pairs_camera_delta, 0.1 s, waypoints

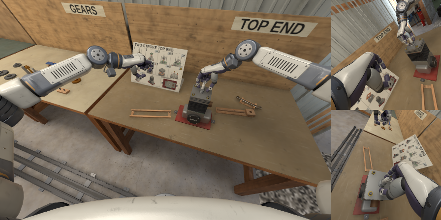R 190 -112 598, -10 74 67, -79 -46 39, 20, tips 15 22 124, 15 71 125, 7 43 74, -10 40 66, -22 39 60. L -85 -178 589, 45 38 81, -78 62 14, 10, tips 18 -29 106, 18 -65 108, 6 -44 74, -10 -40 66, -21 -39 59. Base. Head 0 50. Camera 633, 0 -64 -77

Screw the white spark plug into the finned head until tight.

R: position x=-1 y=+1 z=+1 rotation rx=+0.0 ry=-17.5 rz=-21.2 grip=+1 thumb thumb_x=-1 thumb_y=+0 thumb_z=+0 index index_x=+0 index_y=+0 index_z=+0 middle middle_x=+0 middle_y=+0 middle_z=+0 ring ring_x=+0 ring_y=+0 ring_z=+0 little little_x=+1 little_y=-1 little_z=+0 | L: position x=+0 y=+1 z=+1 rotation rx=-0.1 ry=+0.1 rz=+0.1 grip=+1 thumb thumb_x=+0 thumb_y=+0 thumb_z=+0 middle middle_x=-1 middle_y=+0 middle_z=+0 ring ring_x=+0 ring_y=+0 ring_z=+0 little little_x=+0 little_y=-1 little_z=-1 | base forward=+0 left=+0 turn_left=+0.0 | head pan=-1.0 tilt=-0.1
